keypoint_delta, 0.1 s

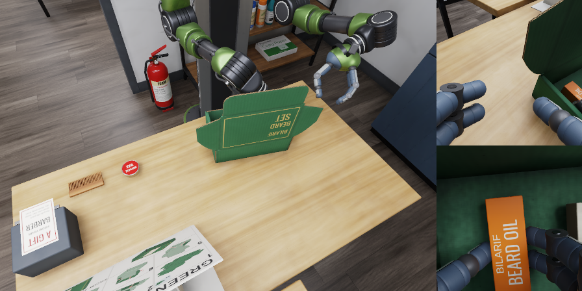R 138 655 507, 5 97 -24, -98 0 -22, 25, tips 0 -21 145, 12 21 147, -12 21 146. L 330 516 535, -33 53 -78, -92 0 39, 42, tips 0 30 145, 12 -29 147, -12 -29 147. Base. Camera 1517, 1 82 57, 100 -1 0

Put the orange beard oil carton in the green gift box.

R499488500487499498514499504t500501500i500499500m500500501 L500500500496500502504500498t500500500i500500500m500500500 B500500500
